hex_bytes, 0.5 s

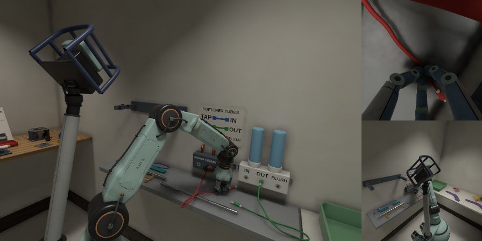R 224 523 836, -1 98 21, 64 -16 75, 0, tips 0 -6 149, 9 6 150, -6 3 149. Base. Camera 542, 1 19 98, 100 -4 0

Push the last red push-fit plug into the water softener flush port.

7FE7FF80C800800800FFF8008517E37AC7D17C28567CE7D9800800800
